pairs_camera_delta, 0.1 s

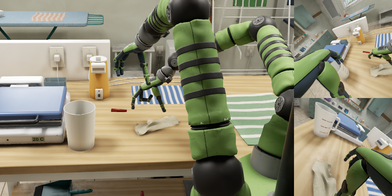R 7 46 1841, -4 91 42, -99 -10 11, 85, tips 15 -28 141, 15 111 144, 7 34 80. L -49 -77 1545, -3 90 43, 77 30 -56, 118, tips 15 27 141, 23 -110 144, 6 -110 144. Camera 923, 3 -90 -44

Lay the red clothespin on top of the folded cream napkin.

R: position x=-11 y=-11 z=+10 rotation rx=+0.2 ry=+9.3 rz=+4.3 grip=-1 thumb thumb_x=+0 thumb_y=+1 thumb_z=+0 index index_x=+0 index_y=+0 index_z=+0 middle middle_x=+0 middle_y=+0 middle_z=+0 | L: position x=+0 y=+0 z=+0 rotation rx=+0.1 ry=+0.0 rz=+0.0
